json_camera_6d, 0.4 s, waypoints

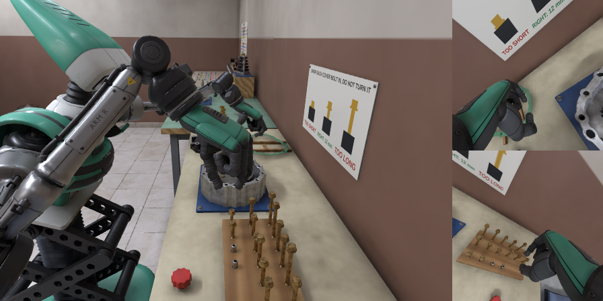R 4 52 458, 3 93 37, 99 2 -14, 9, tips 15 29 125, 15 64 125, 6 44 75, -10 40 66, -21 39 60. L 90 -48 1010, -2 92 38, -100 0 -4, 14, tips 17 -27 107, 17 -67 107, 6 -44 75, -10 -40 66, -21 -39 60. Base. Camera 429, 1 -92 -38
{"right": {"position": [0.004, 0.052, 0.458], "rotation": [0.138, -0.370, 0.919, 0.990, 0.019, -0.141], "gripper": 0.009, "thumb": [0.015, 0.029, 0.125], "index": [0.015, 0.064, 0.125], "middle": [0.006, 0.044, 0.075], "ring": [-0.010, 0.040, 0.066], "little": [-0.021, 0.039, 0.060]}, "left": {"position": [0.090, -0.048, 1.010], "rotation": [0.039, 0.385, -0.922, -0.999, -0.003, -0.043], "gripper": 0.014, "thumb": [0.017, -0.027, 0.107], "index": [0.017, -0.067, 0.107], "middle": [0.006, -0.044, 0.075], "ring": [-0.010, -0.040, 0.066], "little": [-0.021, -0.039, 0.060]}, "base": [0.000, 0.000, 0.000]}

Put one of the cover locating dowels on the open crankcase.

{"right": {"position": [0.005, 0.053, 0.459], "rotation": [0.190, -0.367, 0.911, 0.981, 0.039, -0.189], "gripper": 0.009, "thumb": [0.015, 0.030, 0.125], "index": [0.015, 0.065, 0.125], "middle": [0.006, 0.043, 0.074], "ring": [-0.010, 0.040, 0.066], "little": [-0.021, 0.039, 0.060]}, "left": {"position": [0.091, -0.059, 1.017], "rotation": [0.038, 0.386, -0.922, -0.999, -0.005, -0.044], "gripper": 0.013, "thumb": [0.017, -0.028, 0.106], "index": [0.017, -0.066, 0.107], "middle": [0.006, -0.044, 0.074], "ring": [-0.010, -0.040, 0.066], "little": [-0.021, -0.039, 0.060]}, "base": [0.000, 0.000, 0.000]}
